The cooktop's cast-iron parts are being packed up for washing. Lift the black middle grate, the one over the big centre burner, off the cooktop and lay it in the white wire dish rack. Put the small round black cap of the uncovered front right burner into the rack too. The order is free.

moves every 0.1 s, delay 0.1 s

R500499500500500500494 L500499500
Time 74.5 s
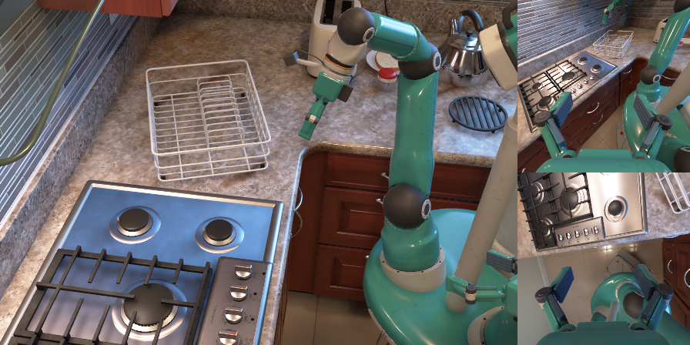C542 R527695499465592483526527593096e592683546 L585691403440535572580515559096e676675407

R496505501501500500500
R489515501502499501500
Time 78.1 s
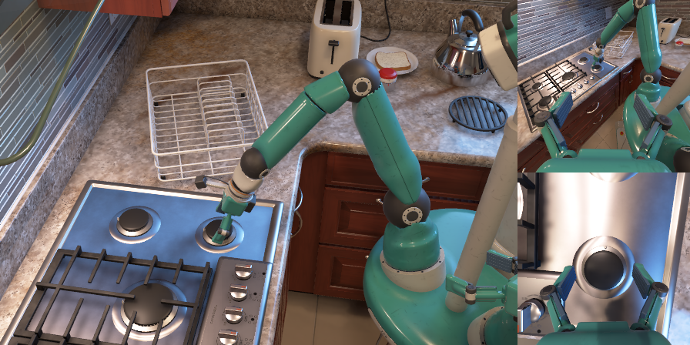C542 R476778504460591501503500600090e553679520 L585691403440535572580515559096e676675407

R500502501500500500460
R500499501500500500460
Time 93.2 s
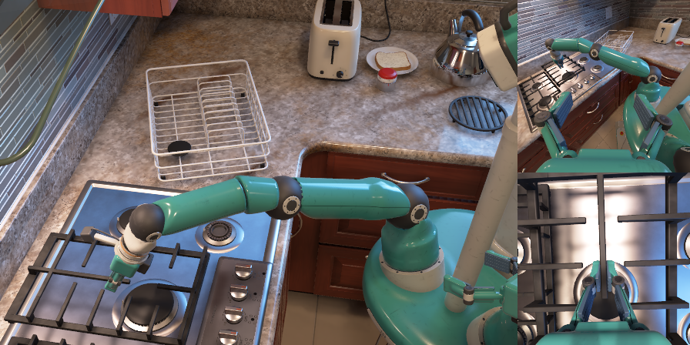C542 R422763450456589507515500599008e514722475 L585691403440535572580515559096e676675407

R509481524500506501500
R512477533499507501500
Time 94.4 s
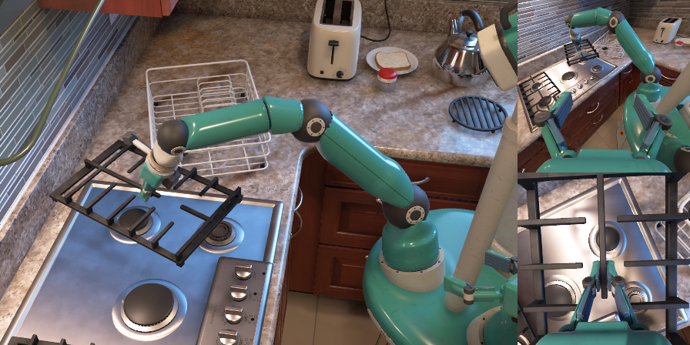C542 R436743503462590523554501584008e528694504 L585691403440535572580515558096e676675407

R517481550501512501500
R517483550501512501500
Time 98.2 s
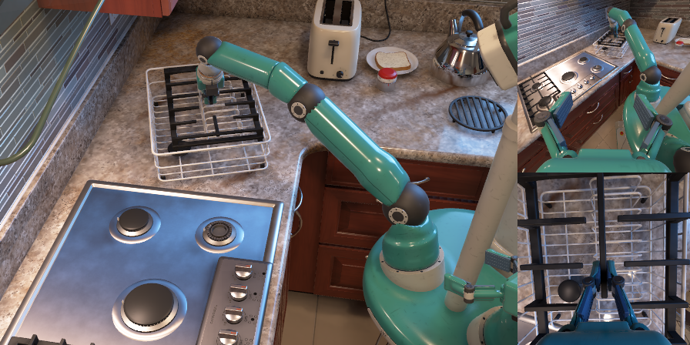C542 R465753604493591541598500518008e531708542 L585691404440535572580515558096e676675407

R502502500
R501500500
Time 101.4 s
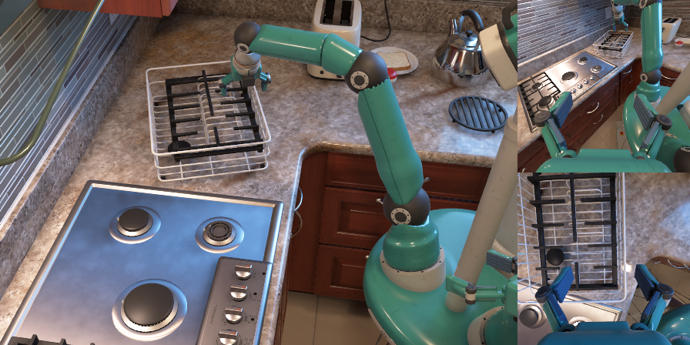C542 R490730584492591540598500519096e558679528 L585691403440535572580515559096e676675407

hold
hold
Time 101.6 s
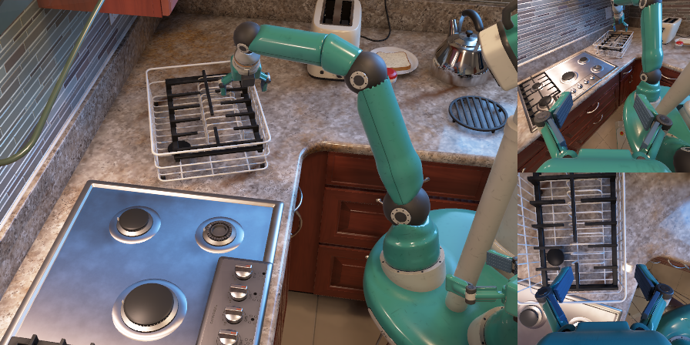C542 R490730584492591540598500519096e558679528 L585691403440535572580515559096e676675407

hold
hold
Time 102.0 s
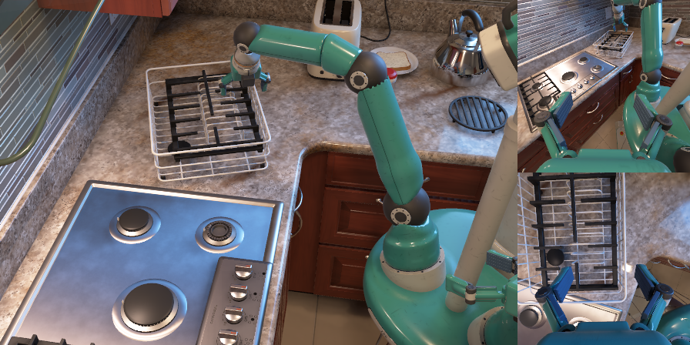C542 R490730584492591540598500519096e558679528 L585691403440535572580515559096e676675407

hold
hold
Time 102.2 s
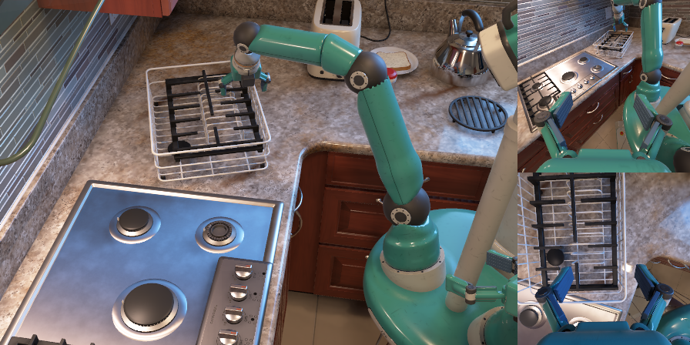C542 R490730584492591540598500519096e558679528 L585691403440535572580515559096e676675407

done
